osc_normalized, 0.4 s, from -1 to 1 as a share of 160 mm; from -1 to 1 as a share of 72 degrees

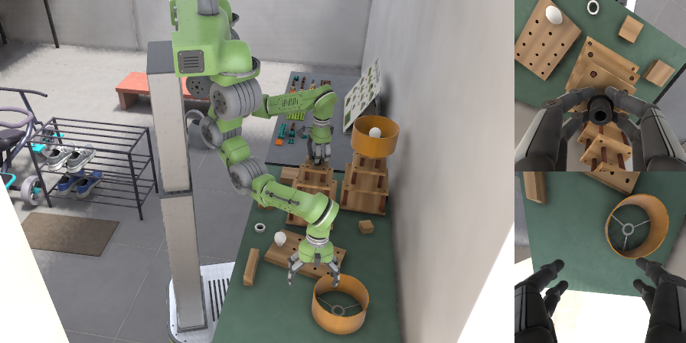R 251 -514 229, 0 0 -100, 98 -21 0, 104, tips 18 -60 147, 18 60 147, -18 60 146, -18 -60 147. L 409 -5 277, 0 0 -100, -10 100 0, 13, tips 19 14 145, 18 -15 145, -18 -14 145, -18 15 145. Base. Camera -65 -1324 1228, 15 79 -59, 98 -18 1

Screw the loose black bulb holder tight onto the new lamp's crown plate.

[0.000, 0.000, 0.000, 0.000, 0.000, 0.000, -0.67, 0.000, 0.000, 0.000, 0.000, 0.000, 0.000, 0.000, 0.000, 0.000, 0.000, 0.000, 0.000, -0.001, 0.004, -0.003, -0.001, 0.001, -0.622, 1.00, 0.000, 0.000, 0.000, 0.000, 0.000, 0.000, 0.000, 0.000, 0.000, 0.000, 0.000, 0.000, 0.000, 0.000, 0.000]
